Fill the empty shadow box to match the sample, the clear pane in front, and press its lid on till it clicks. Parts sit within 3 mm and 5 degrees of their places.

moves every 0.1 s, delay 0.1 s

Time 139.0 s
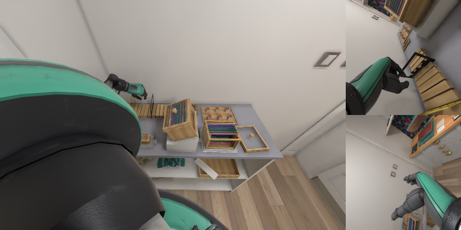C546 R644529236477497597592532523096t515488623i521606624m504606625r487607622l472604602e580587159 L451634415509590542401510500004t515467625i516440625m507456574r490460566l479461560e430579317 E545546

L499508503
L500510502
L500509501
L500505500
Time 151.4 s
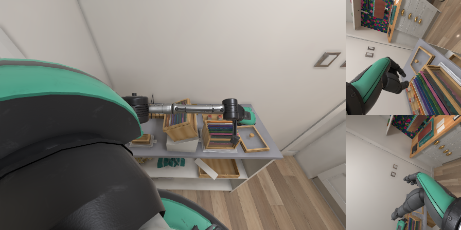C546 R644529236477497597592532523096t515488623i521606624m504606625r487607622l472604602e580586159 L581619350510586551401504514004t515467624i515439625m507456574r490459566l478461559e469576330 E545546

L507499509499534502500
L506499509499531501500
L506499509500527501500
L505498506500521500500
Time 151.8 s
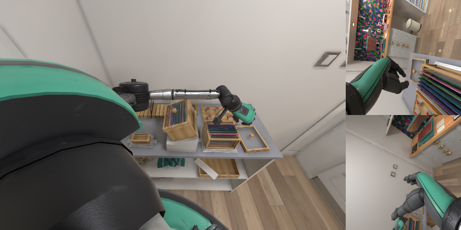C546 R644529236477497597592532523096t515488623i521606624m504606625r487607622l472604602e580586159 L584619353530586541419500559004t515467624i515439625m507456574r490459566l478461559e469567336 E545546

L504499503499515500500
L502499502499508500500
hold
hold
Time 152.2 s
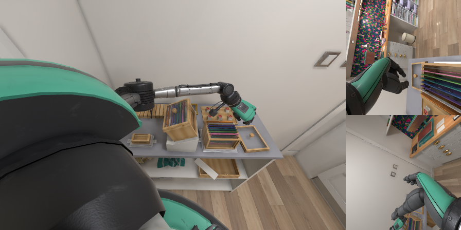C546 R644529236477497597592532523096t515488623i521606624m504606625r487607622l472604602e580586159 L586618353537587534432501573004t515467624i515439625m507456574r490459566l478461559e474566336 E545546

L500500500
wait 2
L500501501501500501500
hold
L500500500500500500500
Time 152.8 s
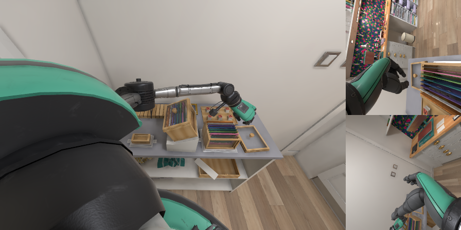C546 R644529236477497597592532523096t515488623i521606624m504606625r487607622l472604602e580586159 L586619354536587534432500573004t515467624i515439625m507456574r490459566l478461559e474566336 E545546

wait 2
E494502
E474506
E445512
E422517
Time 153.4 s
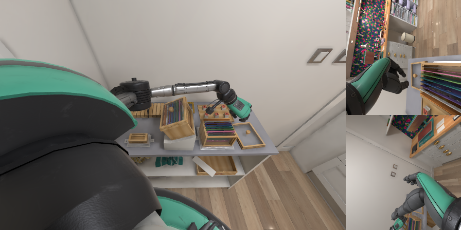C547 R643528244471497596590532528096t515488623i521606624m504606625r487607622l472604602e584586164 L579619359534587536428500569004t515467624i515439625m507456574r490459566l478461559e468566334 E542547

E418518
E437514
hold
hold
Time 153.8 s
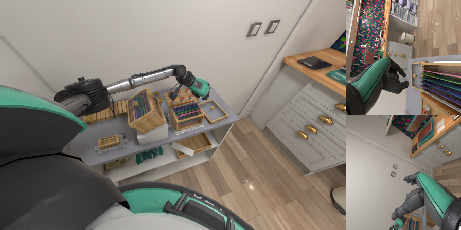C551 R632527288443497582577532555096t515488623i521606624m504606625r487607622l472604602e601585194 L535617377521587545410500543004t515467624i515439625m507456574r490459566l478461559e438564320 E524551

hold
hold
hold
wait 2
B503497501
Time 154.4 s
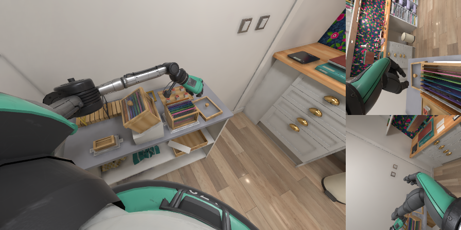C551 R630527292441497580576532557096t515488623i521606624m504606625r487607622l472604602e602585197 L531617378520587546409500540004t515467624i515439625m507456574r490459566l478461559e435564318 E522551

B510488504
B519476508
B526467512
B532461514
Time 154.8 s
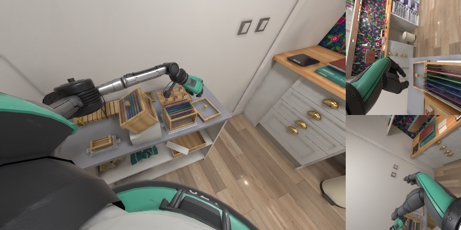C551 R630526292441497580576531557096t515488623i521606624m504606625r487607622l472604602e602585196 L532617379521586546408501540004t515467624i515439625m507456574r490459566l478461559e436564318 E522551

B534458515
B533459515
B529464513
B523472510
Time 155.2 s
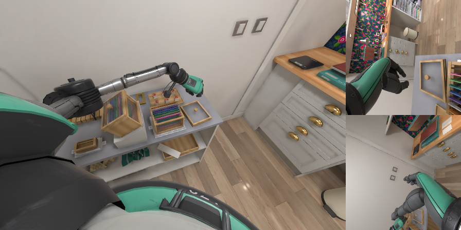C551 R630527292441497580575532557096t515488623i521606624m504606625r487607622l472604602e597585195 L530617378520587546409499540004t515467624i515439625m507456574r490459566l478461559e431564317 E522551

B515482507
hold
hold
hold
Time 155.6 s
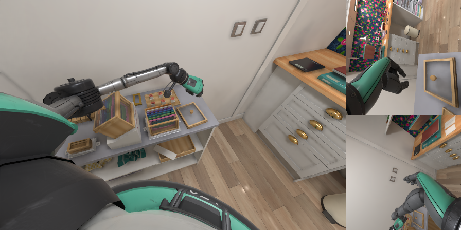C551 R630527292440497580575532557096t515488623i521606624m504606625r487607622l472604602e600585196 L530617378520587545409499540004t515467624i515439625m507456574r490459566l478461559e433564317 E522551

hold
hold
hold
hold
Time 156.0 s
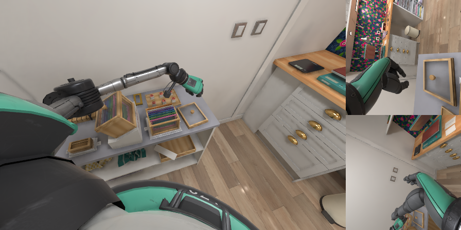C551 R630527292441497580576532557096t515488623i521606624m504606625r487607622l472604602e602585197 L531617378520587546409500540004t515467624i515439625m507456574r490459566l478461559e435564318 E522551

hold
hold
hold
Lt500507501i500491502m499500506
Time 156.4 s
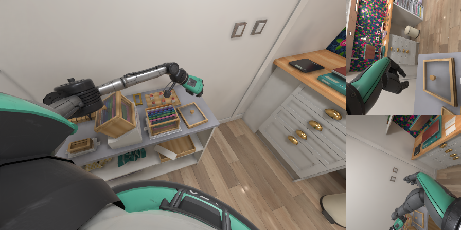C551 R630527292441497580576532557096t515488623i521606624m504606625r487607622l472604602e602585197 L531617378520587546409500540004t515467624i515439625m507456574r490459566l478461559e435564318 E522551

Lt500522503i501477503m498496524
Lt500536501i504466501m497472544
Lt500537497i506470498m501441541
Li505478496m501445523
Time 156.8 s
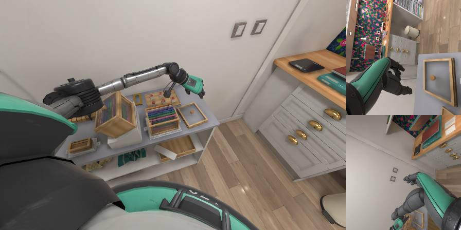C551 R630527292441497580576532557096t515488623i521606624m504606625r487607622l472604602e601585197 L531617378520587546409500540055t515495627i518409628m505441613r490459566l478461559e435564318 E522551

Li504489497m501467505
Lm501489500
hold
hold
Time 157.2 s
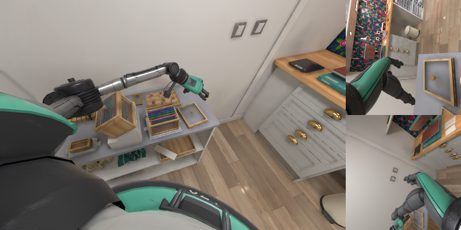C551 R630527292441497580576532557096t515488623i521606624m504606625r487607622l472604602e602585197 L531617378520587546409500540096t515512623i523394624m506395626r490459566l478461559e435564318 E522551

L499510500t500492501i501504501m500503499
L498521500t500486501i501510501m500509499
L498533500500500499500t500485501i500512501m500511500
L499542500t500487500i500512500m500513500
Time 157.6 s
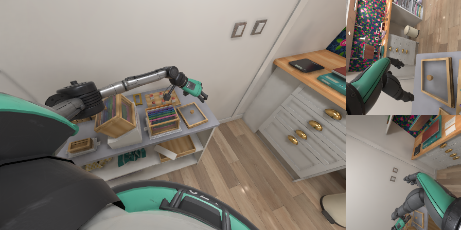C551 R630527292441497580576532557096t515488623i521606624m504606625r487607622l472604602e602585197 L530623378520587546408500540085t515501624i524402626m506401625r490459566l478461559e436566317 E522551

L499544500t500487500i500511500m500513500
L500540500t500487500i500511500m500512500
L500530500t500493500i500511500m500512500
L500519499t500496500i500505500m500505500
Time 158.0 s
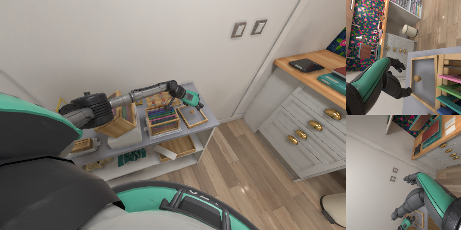C551 R630527292441497580576532557096t515488623i521606624m504606625r487607622l472604602e602585197 L530642378521587545409501541053t515485624i524417626m506417625r490459566l478461559e441573314 E522551

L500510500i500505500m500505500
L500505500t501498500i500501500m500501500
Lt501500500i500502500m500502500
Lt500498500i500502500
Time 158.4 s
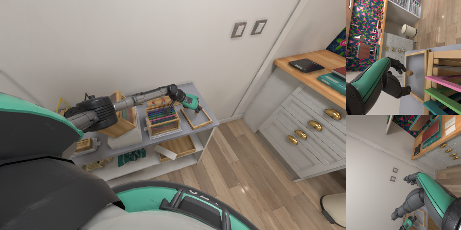C551 R630527292441497580576532557096t515488623i521606624m504606625r487607622l472604602e602585197 L530646378521587545409501541045t515483624i524422626m506423625r490459566l478461559e444576312 E522551

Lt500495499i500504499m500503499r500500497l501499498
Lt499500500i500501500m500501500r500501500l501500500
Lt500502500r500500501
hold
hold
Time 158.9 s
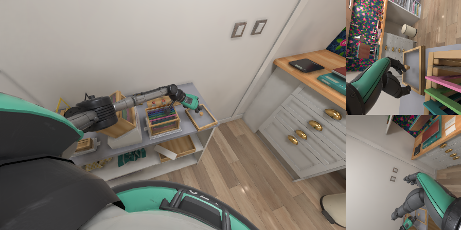C551 R630527292441497580576532557096t515488623i521606624m504606625r487607622l472604602e602585197 L530646378521587545409501540043t515482624i524424626m506424625r490460566l479461559e444576312 E522551

hold
hold
hold
L500499500
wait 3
L510500498499495500500
L520501497498490501500
L530502495498487501500e519495505
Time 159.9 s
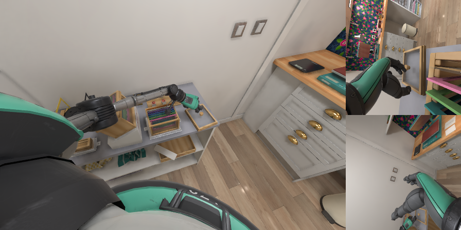C551 R630527292441497580576532557096t515488623i521606624m504606625r487607622l472604602e602585197 L532646378519587546407501538044t515483624i524424626m506424625r490460566l479461559e445576312 E522551

L533503494498486501500
L529500495498488501500
L519500497498492501500
L510500498499495500500
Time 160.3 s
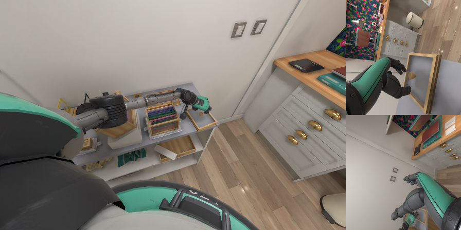C551 R630527292441497580576532557096t515488623i521606624m504606625r487607622l472604602e601585197 L544647376509589545402500519044t515483624i524424626m506424625r490460566l479461559e454574314 E522551

L504500499
L501500500
hold
hold
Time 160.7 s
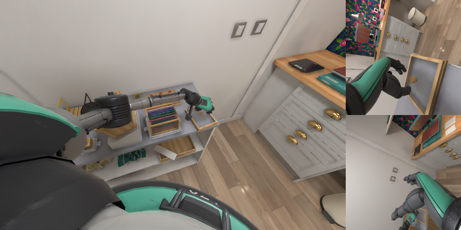C551 R630527292441497580576532557096t515488623i521606624m504606625r487607622l472604602e602585197 L547647376507589545401500515044t515483624i524424626m506424625r490460566l479461559e457574314 E522551

L500506500t500497500i500503500m500502500
L499512501i500502500m500501500
L500514501t500494500i500503500m500502500r500500497l500499498
L500513500t499500500i500501500m500500501r500501500l500499500
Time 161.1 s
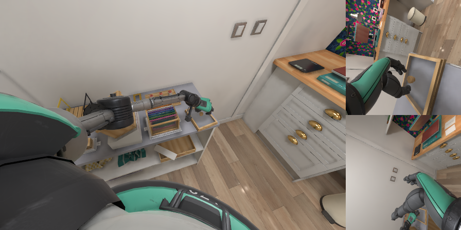C551 R630527292441497580576532557096t515488623i521606624m504606625r487607622l472604602e602585197 L546650376507589545401500515040t515480624i524426626m506425625r490460566l479461559e458575313 E522551

L500512500t500496500i500503500m500503500r500500499l500500499
L500510500t500501500i500500499m500501500r500500501l500500501
L500505500i500499500
Li500499500r500500501
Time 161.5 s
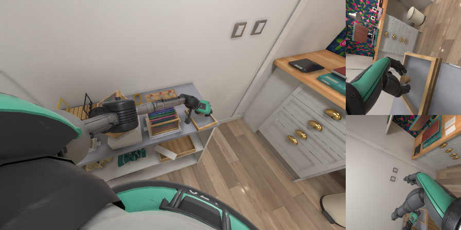C551 R630527292441497580576532557096t515488623i521606624m504606625r487607622l472604602e602585197 L547655376507589545401500515035t515478624i524429625m506427625r490460565l478461559e462577311 E522551

hold
L500501500
Li500498500
Lt500497500i500501500m500503500
Lt500495500i500503500m500505500
Lm500505500
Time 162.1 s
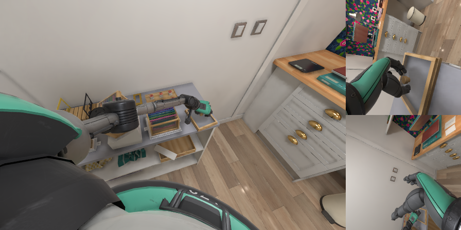C551 R630527292441497580576532557096t515488623i521606624m504606625r487607622l472604602e602585197 L547655376507589545401500515034t515478624i523429625m506428625r490460566l478460559e462577311 E522551

Lt500496500i501504500m500505500
Lt500501500m500505500
Li500504500m500505500
Li500505500m500505500
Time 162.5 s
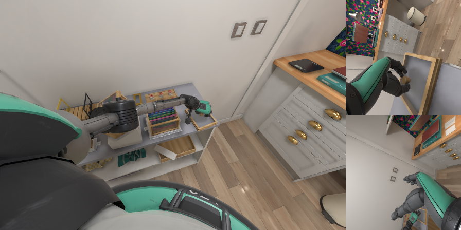C551 R630527292441497580576532557096t515488623i521606624m504606625r487607622l472604602e602585197 L547655376507589545401500515028t515476624i524431625m506435625r490460566l478460559e462577311 E522551

Lm500505500
Li500506500m500505500
Li500506500m500505500
Li500506500m500505500
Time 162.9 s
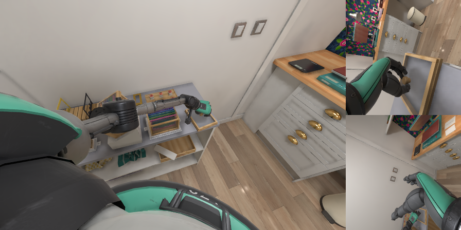C551 R630527292441497580576532557096t515488623i521606624m504606625r487607622l472604602e602585197 L547655376507589545401500515024t515477624i524434626m506441626r490460566l478460559e462577311 E522551

Li500507499m500506500
Li500508499m500501499
Li500507500m500500499
Li500505500
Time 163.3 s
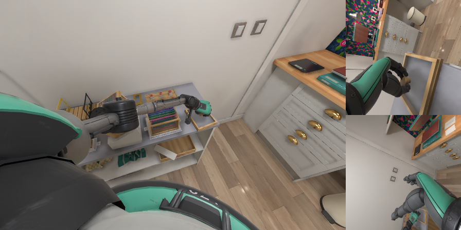C551 R630527292441497580576532557096t515488623i521606624m504606625r487607622l472604602e602585197 L547655376507589545401500515020t515477624i524441626m506444626r490460566l478460559e462577311 E522551

Li500507500
Lt500495499i500504498m500502499
Lt501490498i499505497m500504498r500500499l501500499
Lt501486498i498506497m500505498r500500497l501500497
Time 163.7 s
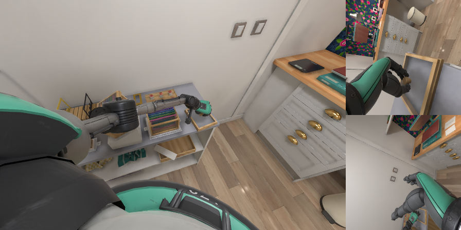C551 R630527292441497580576532557096t515488623i521606624m504606625r487607622l472604602e602585197 L547655376507589545401501515018t515477624i524444626m506444625r490460566l478460559e462577311 E522551

Lt501486498
L498500500i498508498m499505498r500500497l501500497
L498495501t502488497i498508497m499506497r500500497
L499487501l500500498
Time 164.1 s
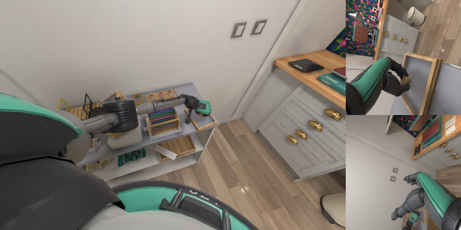C551 R630527292441497580576532557096t515488623i521606624m504606625r487607622l472604602e602585197 L547655376507589545401500515016t515475625i524443626m506444625r490460562l479460556e462577311 E522551

L501476501t501490498r500500497l500500498
L500468500t501491498i499506498m500503499l500500498
L500458499t501490498r500499497l500499498
L499450499t501488497i499507497m500504498l500499498e479481514
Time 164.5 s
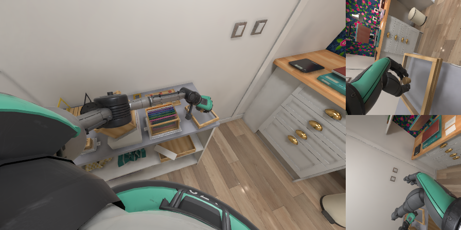C551 R630527292441497580576532557096t515488623i521606624m504606625r487607622l472604602e602585197 L547644376507589545401500515017t515476625i524443626m506445625r490460559l479460553e456574314 E522551

L497444499500498500500t501487497
L493443498500495500500r500499499l500499499
L482455495499486500500m500505498
L469472492499478501500r500499499
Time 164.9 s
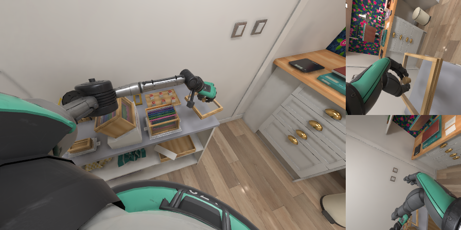C551 R630527292441497580576532557096t515488623i521606624m504606625r487607622l472604602e602585197 L544620375504589546400500509016t515475624i524443626m506445625r490459557l478459551e446566319 E522551

L463487491499473501500
L462495491500472500500
L461499491500472500500r499499499
L461499492500472500500
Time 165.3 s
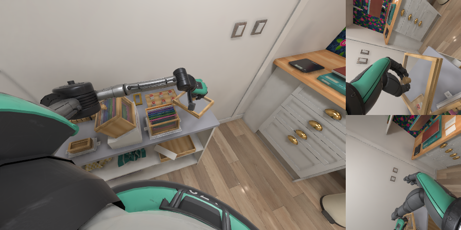C551 R630527292440497580576532557096t515488623i521606624m504606625r487607622l472604602e602585197 L528615371486589543405500470016t515475624i524443626m507445625r490458556l478458551e433566317 E522551

L462500492500471501500
L462501492499471501500
L461500492499472501500
L461500492499472501500e490501494
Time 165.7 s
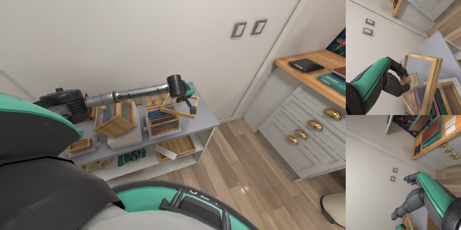C551 R630527292441497580576532557096t515488623i521606624m504606625r487607622l472604602e602585197 L510615368470589533426500433016t515475624i524443626m507445625r490458556l478458551e425569312 E522551

L461500492500472501500e492500495
L463500493500473501500e493501495
L467501494499476501500e495502496
L473501495499481502500
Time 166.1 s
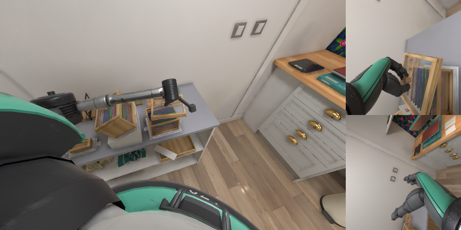C551 R630527292441497580576532557096t515488623i521606624m504606625r487607622l472604602e602585197 L493615364460589519458500409016t515475624i524443626m507445625r490458556l478458551e420569309 E522551

L482503496499487502500
L490506498499492501500
L495505499
L498502499500499501500
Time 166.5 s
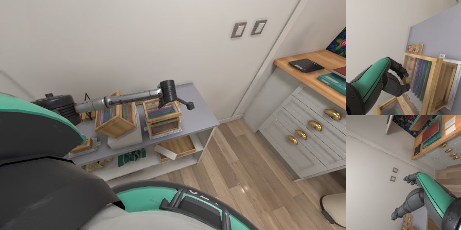C551 R630527292441497580576532557096t515488623i521606624m504606625r487607622l472604602e602585197 L486617362456589511474499403016t515475624i524443626m507445625r490458556l478458551e419570308 E522551

L499501499
hold
hold
hold
L501505502499500500500
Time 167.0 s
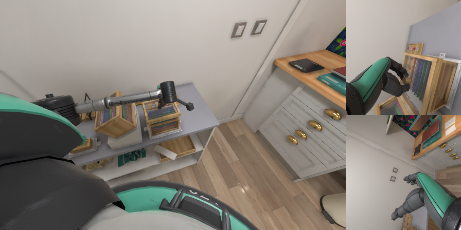C551 R630527292441497580576532557096t515488623i521606624m504606625r487607622l472604602e602585197 L486618362455589511475499403016t515475624i524443626m507445625r490458556l478458551e419570308 E522551

L501512504
L501515504499500501500
L501514503
L500512501
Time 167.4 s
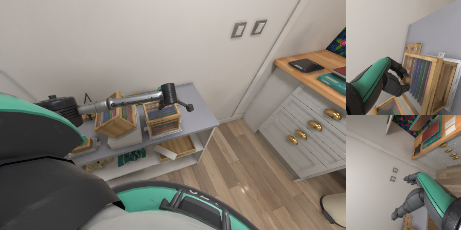C551 R630527292441497580576532557096t515488623i521606624m504606625r487607622l472604602e602585197 L486622363455589510475498403016t515475624i524443626m507445625r490458556l478458551e421572308 E522551

L499511500
L500509500500500500500
L500506500
L500505500
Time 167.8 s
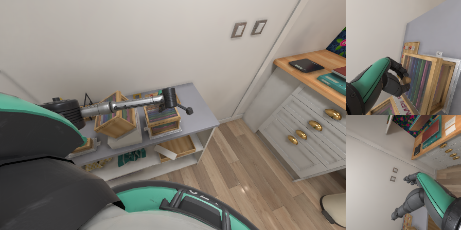C551 R630527292441497580576532557096t515488623i521606624m504606625r487607622l472604602e602585197 L486627364454588509475497403016t515475624i524443626m507445625r490458556l478458551e422573307 E522551

L500505499
L500506499
L499509499
L499512499
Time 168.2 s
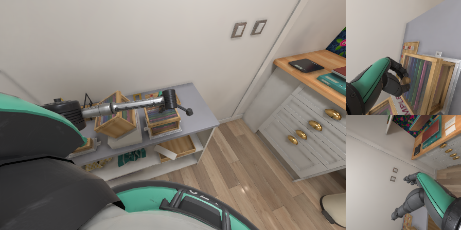C551 R630527292441497580576532557096t515488623i521606624m504606625r487607622l472604602e602585197 L486629364454588510475498403016t515476624i524444625m507445625r490458556l478458551e422574307 E522551

L499515499i499505499r500499500
Li499506498
L498514498
hold
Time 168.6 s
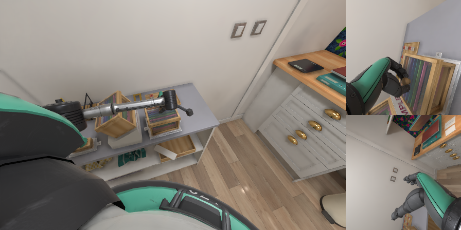C551 R630527292441497580576532557096t515488623i521606624m504606625r487607622l472604602e602585198 L487629365455589511475499403017t513478624i523446624m506446624r490457556l478458551e422574307 E522551

hold
hold
hold
L497515497
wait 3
L498510497t503486498m500502499
L498506497t503487498i500503500
L498502498t502488498
L498499498t502489498
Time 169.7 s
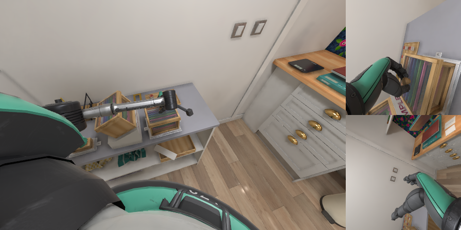C551 R630527292441497580576532557096t515488623i521606624m504606625r487607622l472604602e602585197 L487629364455589510475499403017t514477625i523445625m507446625r490457556l478458551e422574307 E522551

L498497499t501490498
L499496499t500491498
L499496499m499504498
hold
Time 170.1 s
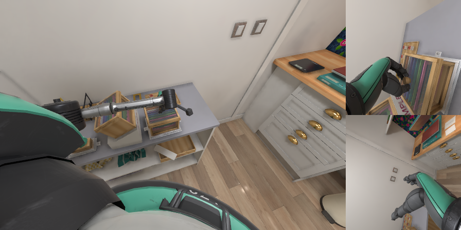C551 R630527292441497580576532557096t515488623i521606624m504606625r487607622l472604602e602585196 L486628363454589509475497403017t515476624i524444626m507445625r490457556l478458551e421574306 E522551

L500497500i498507497r500500501
Lt500493498
Lt500493499
hold
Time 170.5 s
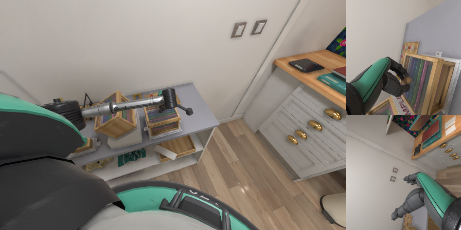C551 R630527292441497580576532557096t515488623i521606624m504606625r487607622l472604602e602585197 L486628364454589509475497403016t515476624i524444626m506445625r490457557l478458551e421574306 E522551

hold
L499501499t500496499i499503499m500501499
Lt500500499i500499500m500499500
Lt500501500
Lt500502500i500499500m500498500
L500497500t500502500i500498500m500498500
L500492500t500503500i500497500m500497500e499495504
L500486500t500507500i500488499m500487500r500500502l500501501
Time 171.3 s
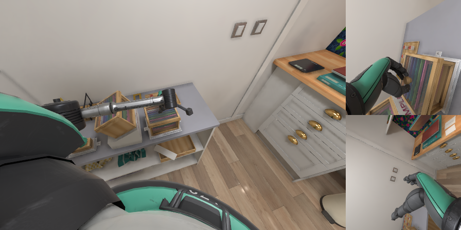C551 R630527292441497580576532557096t515488623i521606624m504606625r487607622l472604602e602585197 L486627364454588509475497403021t514478624i524441626m506443625r490457557l478458551e421574307 E522551

L500481499t500511500i500482499m500481500r500503504l501502505
L499477496t501514500i500480500m500479501r500503504l500501504
L497474492t501516500i499482500m500481500r500500502l500501502
L494471483i499487500m500486500r500500502l500500502
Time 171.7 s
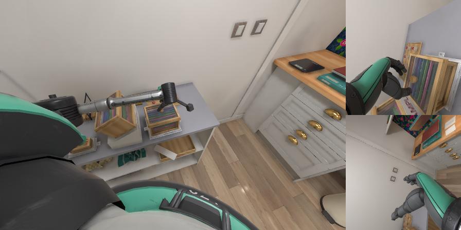C551 R630527292441497580576532557096t515488623i521606624m504606625r487607622l472604602e602585197 L486620363454589509475497403051t515489624i524423625m506424625r490460561l478460555e420571308 E522551

L491470475t500505500r500500502
L491471472t500499500m500497500r500500502
L491473474t500496500r500500502l501500502
L493478480r500500502
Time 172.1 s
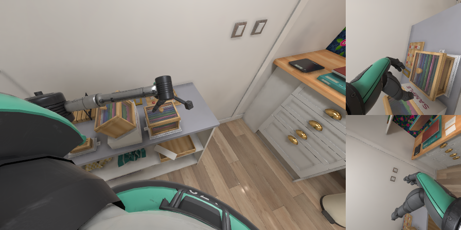C551 R630527292441497580576532557096t515488623i521606624m504606625r487607622l472604602e602585197 L483607354455589510475498403074t515499624i523411625m506411625r490459563l478460557e415567307 E522551

L495485486r500500502
L498493493l500500501
L500498498
hold
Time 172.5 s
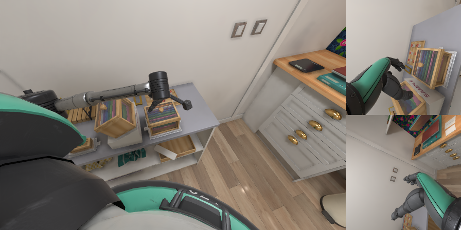C551 R630527292441497580576532557096t515488623i521606624m504606625r487607622l472604602e602585197 L481600347455589510475498403071t515496624i523410625m506411625r490459565l479460559e412565307 E522551

hold
hold
hold
hold
